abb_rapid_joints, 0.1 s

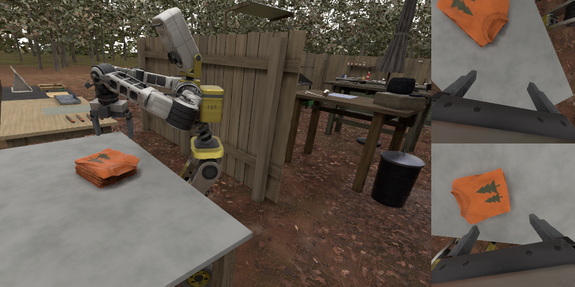R joints 98 15 -83 89 94 -91 25, 450 14 1042, 9 11 -99, 77 -64 0, 108. L joints 120 87 -99 116 109 -106 -71, 320 370 1062, -3 -14 -99, -97 23 0, 110. Torso joints 407. Base. Camera 86 1218 1347, -15 -92 -35, -99 14 6
T_ROB_R: MoveAbsJ [97.9,14.7,-83.4,88.9,94.2,-91.2,24.8], vmax, fine, tool0;
T_ROB_R: g_MoveTo 108.2;
T_ROB_L: MoveAbsJ [120.0,87.2,-98.9,115.7,108.9,-105.8,-70.7], vmax, fine, tool0;
T_ROB_L: g_MoveTo 110.0;
Set_torso [406.6];
Set_base [0.0,0.0,0.0];

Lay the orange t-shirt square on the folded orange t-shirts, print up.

T_ROB_R: MoveAbsJ [97.8,17.8,-82.7,93.6,94.7,-91.7,25.4], vmax, fine, tool0;
T_ROB_L: MoveAbsJ [120.0,87.1,-98.9,115.7,109.0,-105.8,-70.7], vmax, fine, tool0;
